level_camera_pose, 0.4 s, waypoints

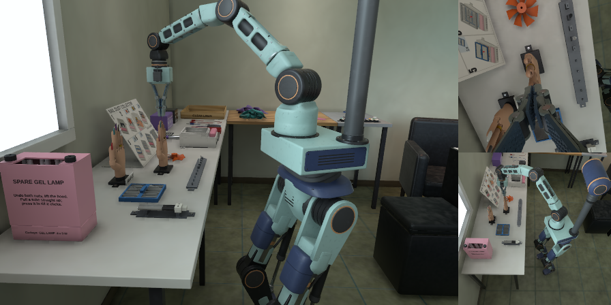R -282 210 1372, 0 100 0, 100 0 -3, 0. Base. Camera 1255, 0 27 96, 100 -1 0
R430553593500600500600500497000 B500500500

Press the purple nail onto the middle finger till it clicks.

R429553593500600500600500497000
